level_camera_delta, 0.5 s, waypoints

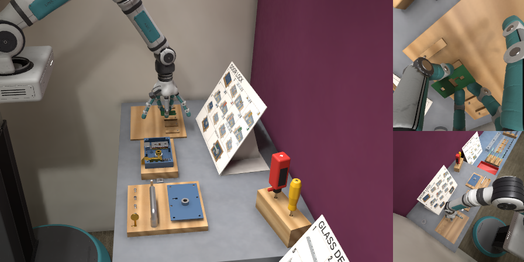R -112 815 1521, 0 100 1, -14 -1 99, 30, tips 0 -25 146, 93 -30 144, 12 19 146, -12 19 145, -91 -30 144. Base. Camera 1713, 1 51 86, 100 -2 0

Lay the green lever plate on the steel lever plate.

R486499368500501500485t500522488i496501502m498481492r501483493l502500501 B500500500
